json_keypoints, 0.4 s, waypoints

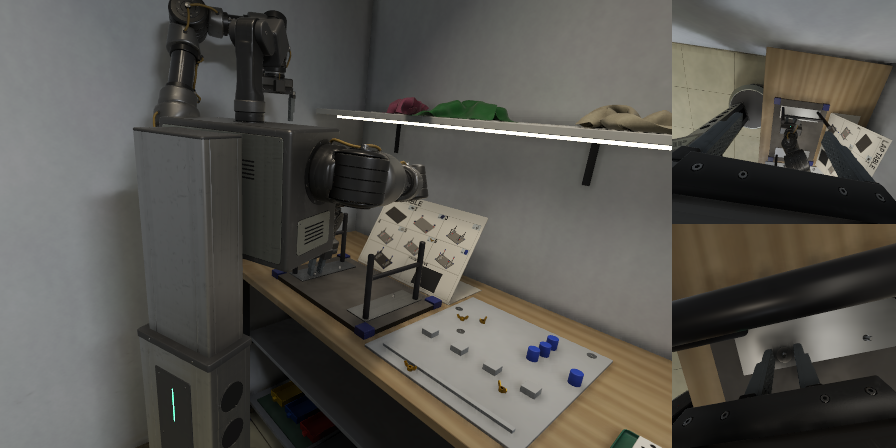R 445 67 35, 10 25 -96, 94 -35 0, 27. L 450 260 527, 0 0 -100, 90 -44 0, 110. Base. Camera -601 -594 573, 83 47 -29, 51 -86 6
{"right": {"points": [432.9, 36.9, 150.6, 422.6, 75.7, 35.1, 467.0, 59.2, 35.3]}, "left": {"points": [450.4, 260.0, 647.1, 508.4, 231.9, 526.9, 391.4, 288.7, 527.4]}, "base": [0.0, 0.0, 0.000]}

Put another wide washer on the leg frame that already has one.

{"right": {"points": [433.4, 36.9, 157.5, 421.8, 76.3, 41.9, 468.8, 58.8, 42.2]}, "left": {"points": [450.3, 259.8, 647.2, 508.4, 231.8, 526.9, 391.4, 288.5, 527.5]}, "base": [0.0, 0.0, 0.001]}
